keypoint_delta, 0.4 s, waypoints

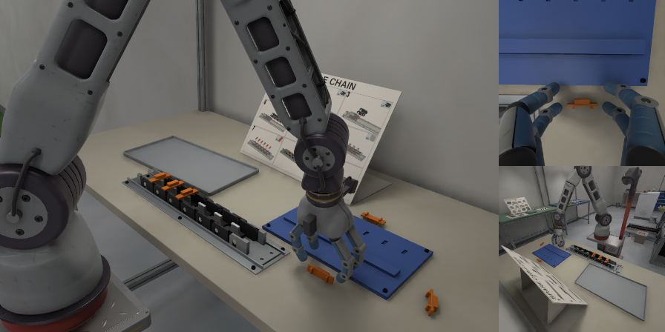R 157 467 609, 16 97 17, 73 0 -69, 65, tips 18 -41 147, 18 41 147, -18 41 147, -18 -41 147. Base. Camera 1341, 1 42 91, 100 -3 0

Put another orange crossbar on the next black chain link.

R501512499504499493492499509t500505500i500495500m500495500r500505500 B500500500
